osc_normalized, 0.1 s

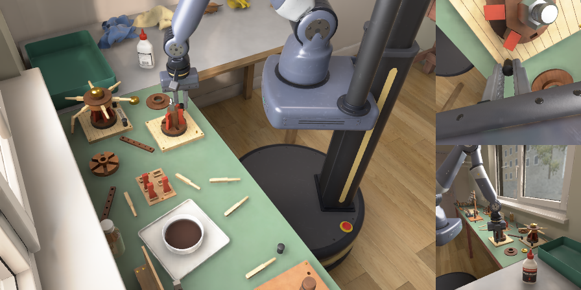R 429 29 49, 0 0 -100, 97 24 0, 16. Base. Camera 302 968 833, 1 -70 -72, -100 -2 1

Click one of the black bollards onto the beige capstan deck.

[-0.002, -0.003, -0.013, 0.000, 0.000, 0.000, 1.00, 0.000, 0.000, 0.000]
